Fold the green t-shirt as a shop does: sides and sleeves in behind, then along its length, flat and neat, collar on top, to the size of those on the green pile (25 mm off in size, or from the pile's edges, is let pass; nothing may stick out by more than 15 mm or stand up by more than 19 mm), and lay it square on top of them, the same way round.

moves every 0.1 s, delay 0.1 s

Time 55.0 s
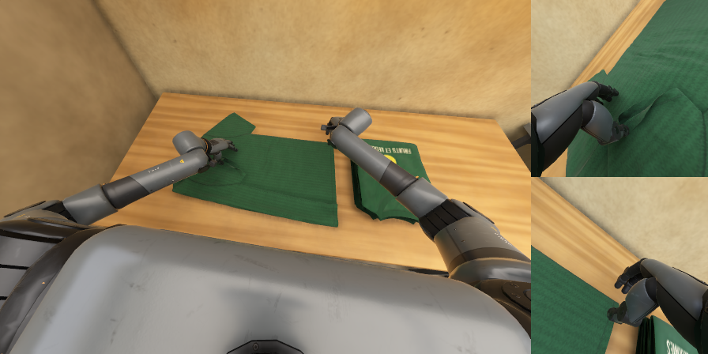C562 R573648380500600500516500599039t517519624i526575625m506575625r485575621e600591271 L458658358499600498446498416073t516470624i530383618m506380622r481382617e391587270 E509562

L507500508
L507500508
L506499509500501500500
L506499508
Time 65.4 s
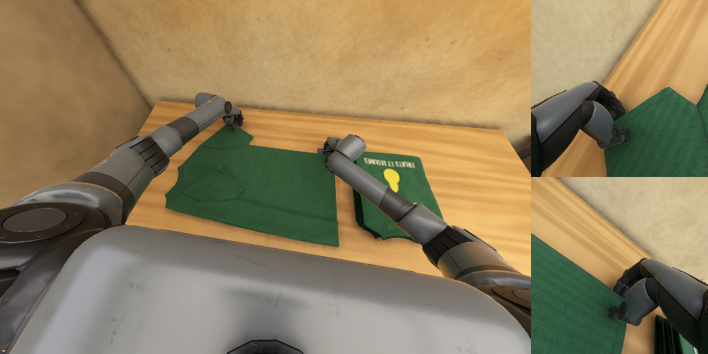C562 R571661366500600500516500599026t516521624i525564625m506564625r486567621e602597259 L466661410499600500440500420027t516476623i525433624m506432624r486434621e429585310 E509562

Rt501506500i499494500m500494500r500496500 Lt501494500i500504500m500504500r501506500
Rt500507500i499493500m500494500r500496500 L500505501i500504500m500504500r501506500
Rt500507499i499493499m500494499r500496500 Lt501494500i500504500m500504500r501506500
Rt500508499i499493499m500493499r500496500 Lt500493499i500504500m500504500r501506500
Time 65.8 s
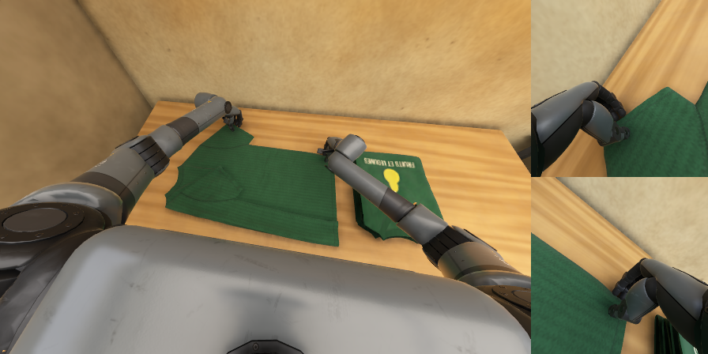C562 R571661366500600500516500599015t516525624i524557625m506556625r486563621e602597259 L466661410499600500440500420020t516473624i525438624m506437624r486441621e429585310 E509562

Rt501508499i499494499m500494499r500496500 Lt500493499i500504500m500504500r501506500
Rt501506500i500495499m500495500r500496500 Lt500493499i500505500m500505500r501506499
Rt501506500r500496500 Li500505500m500505500r500506499
Rt501512497i500495498m500497498r501492500 Lt501495500i500505500m500505500
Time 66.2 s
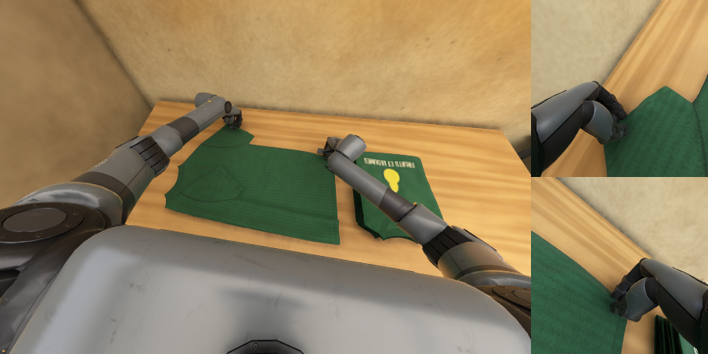C562 R571661366500600500516500599003t516530624i524549624m506550625r486558621e602598259 L466661410499600500440500420010t516468624i524442625m506442625r487449621e429585310 E509562

Rt503527490i499486494m500492496r501491500 Lt501495500i500505500m500505500
Rt506540481i498478489m500488493 Lt501495500i499505500m500505500
Rt506540479i498477488m500487493 Lt501499500i499506499m500505500
Rt506542479m500486493 Lt501495499i500503499m500502499
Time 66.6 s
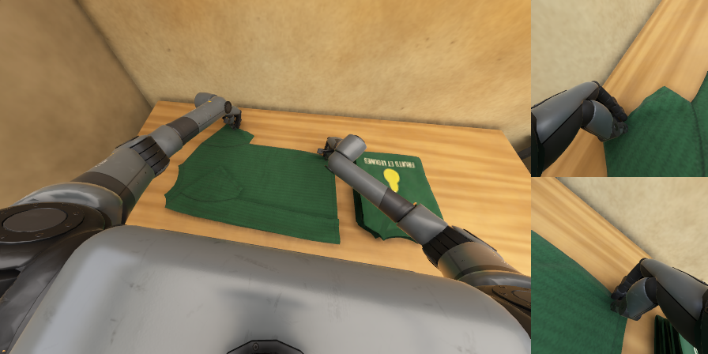C562 R571661366500600500516500599000t516532624i523547624m506549625r487549621e602598259 L466661410500600500440500420001t516465624i524448625m506447625r487453621e429585310 E509562

Ri498478487 Lt503479493i499511496m500506497
Rt507542478 Lt505464484i498518491m500510494
Rt507543478 Lt507457477i498523488m500512493
Ri498477487 L500505500
